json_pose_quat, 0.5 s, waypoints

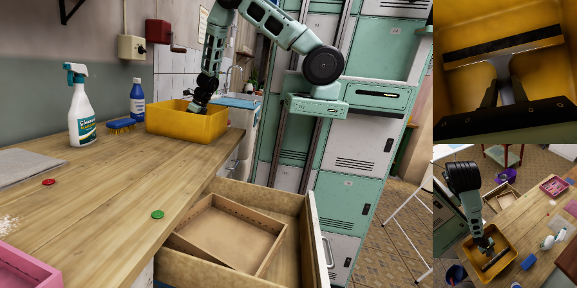R 50 -598 903, -5 -32 -94, -99 16 0, 28. Camera 1065 -313 1183, -94 -14 -32, -18 98 10
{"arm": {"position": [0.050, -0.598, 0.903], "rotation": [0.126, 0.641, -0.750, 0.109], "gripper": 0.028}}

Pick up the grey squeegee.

{"arm": {"position": [0.066, -0.602, 1.056], "rotation": [0.120, 0.642, -0.750, 0.103], "gripper": 0.000}}
